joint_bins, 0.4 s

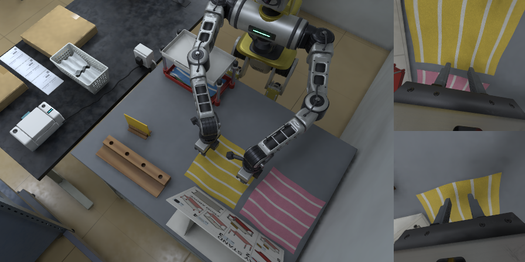R joints 85 -7 -87 33 -97 88 -41, 575 1 62, 0 -1 -100, -99 17 0, 39. L joints 88 20 -96 46 94 -84 -73, 602 194 61, 0 0 -100, -99 16 0, 41. Torso joints 337. Base. Camera 1036 213 1236, -39 -22 -89, -48 88 -1

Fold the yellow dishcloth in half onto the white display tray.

126 126 127 124 127 125 124 91 125 127 128 126 127 131 127 94 128 128 128 128
